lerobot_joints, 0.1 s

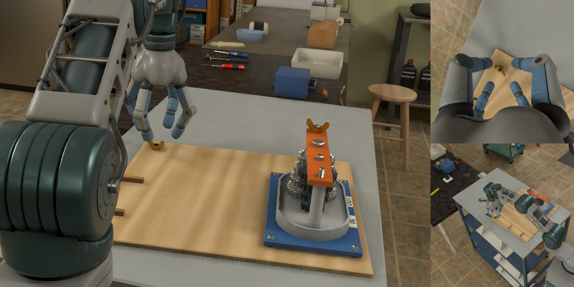R joints 3 -3 48 54 0 78 108, 732 -7 56, 0 0 -100, -30 -95 0, 59, tips 0 -39 157, 39 0 157, 0 39 157, -39 0 157. Torso joints 580. Base. Camera -221 -210 436, 92 8 -39, 11 -99 5
{"j1.pos": 3.2, "j2.pos": -3.4, "j3.pos": 48.0, "j4.pos": 53.7, "j5.pos": -0.4, "j6.pos": 78.4, "j7.pos": 108.1, "grip.pos": 37, "thumb_x.pos": 0.0, "thumb_y.pos": -39.1, "thumb_z.pos": 157.4, "index_x.pos": 38.8, "index_y.pos": 0.0, "index_z.pos": 157.4, "middle_x.pos": 0.0, "middle_y.pos": 38.9, "middle_z.pos": 157.0, "ring_x.pos": -38.9, "ring_y.pos": 0.0, "ring_z.pos": 157.2, "t1.pos": 580.3, "forward.pos": 0.0, "left.pos": 0.0, "turn_left.pos": 0.0}

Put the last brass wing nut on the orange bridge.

{"j1.pos": 3.1, "j2.pos": -3.3, "j3.pos": 47.7, "j4.pos": 54.7, "j5.pos": -0.4, "j6.pos": 77.6, "j7.pos": 108.8, "grip.pos": 36, "thumb_x.pos": 0.0, "thumb_y.pos": -37.6, "thumb_z.pos": 157.4, "index_x.pos": 37.3, "index_y.pos": 0.0, "index_z.pos": 157.3, "middle_x.pos": 0.0, "middle_y.pos": 37.4, "middle_z.pos": 157.1, "ring_x.pos": -37.5, "ring_y.pos": 0.0, "ring_z.pos": 157.2, "t1.pos": 580.3, "forward.pos": -0.1, "left.pos": 0.0, "turn_left.pos": 0.0}
